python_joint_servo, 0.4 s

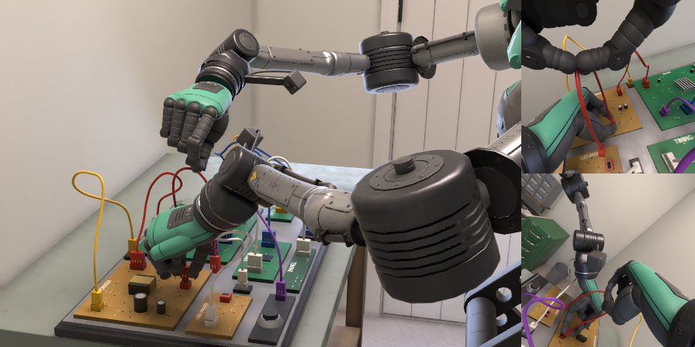R joints 75 22 -68 85 108 -46 -53, 509 135 196, 12 48 -87, -8 88 47, 0, tips 17 40 108, 19 53 109, 7 45 63, -11 43 56, -22 42 51. L joints 69 59 -83 114 37 -47 86, 528 132 56, 8 -39 -92, -99 -13 -3, 2, tips 15 -33 124, 16 -55 126, 6 -45 63, -10 -43 56, -22 -42 51. Torso joints 248. Base. Camera 183 1012 514, 25 -91 -32, -97 -26 0
right.servo_j([1.302, 0.388, -1.189, 1.484, 1.886, -0.797, -0.927])
right.gripper.move(0.000)
right.move_thumb(0.017, 0.040, 0.108)
right.move_index(0.019, 0.053, 0.109)
right.move_middle(0.007, 0.045, 0.063)
right.move_ring(-0.011, 0.043, 0.056)
right.move_little(-0.022, 0.042, 0.051)
left.servo_j([1.209, 1.034, -1.445, 1.984, 0.642, -0.824, 1.498])
left.gripper.move(0.002)
left.move_thumb(0.015, -0.033, 0.124)
left.move_index(0.016, -0.055, 0.126)
left.move_middle(0.006, -0.045, 0.063)
left.move_ring(-0.010, -0.043, 0.056)
left.move_little(-0.022, -0.042, 0.051)
torso.move(0.248)
base.move(0.000, 0.000, 0.000)

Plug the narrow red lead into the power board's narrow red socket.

right.servo_j([1.297, 0.388, -1.190, 1.484, 1.884, -0.795, -0.931])
right.move_thumb(0.019, 0.050, 0.102)
right.move_index(0.020, 0.045, 0.104)
right.move_ring(-0.011, 0.042, 0.056)
left.servo_j([1.200, 1.031, -1.447, 1.977, 0.631, -0.815, 1.502])
left.gripper.move(0.000)
left.move_thumb(0.017, -0.045, 0.121)
left.move_index(0.018, -0.043, 0.122)
